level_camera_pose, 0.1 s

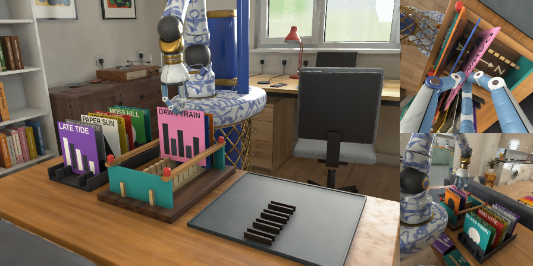R -77 257 1089, 5 100 4, -54 6 -84, 0, tips 0 -10 146, 6 5 146, -5 5 146. Base. Camera 502, -1 30 95, 100 4 0
R481564522505600504446506416000t500500500i500500500m500500500 B500500500

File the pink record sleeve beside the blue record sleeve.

R481565522505600504447506416000t500511494i488492492m511492492
